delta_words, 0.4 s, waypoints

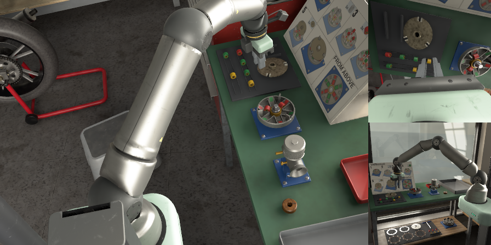R 106 949 976, 9 100 3, 42 -1 -91, 16. Base. Camera 1042, -11 78 62, 99 14 0

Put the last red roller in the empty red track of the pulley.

R left 51 down 16 away 139 tipaway 3 cw 15 tipright 5 B500500500
